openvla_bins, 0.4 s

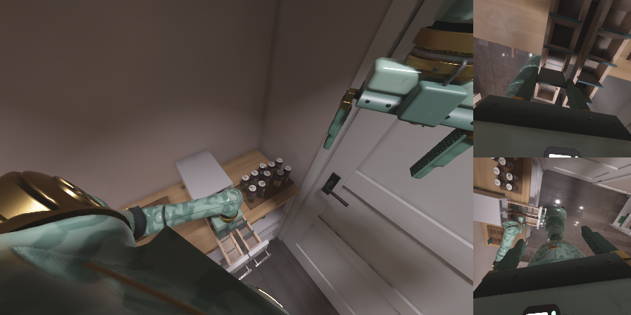R 210 -6 247, 0 71 70, 85 37 -37, 110. L -46 300 649, -12 76 64, 83 -28 48, 55. Base. Head 32 45. Camera 1661, 0 -71 -70

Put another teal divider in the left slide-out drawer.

128 128 128 128 128 128 255 125 132 129 138 139 117 109 128 128 128 128 128
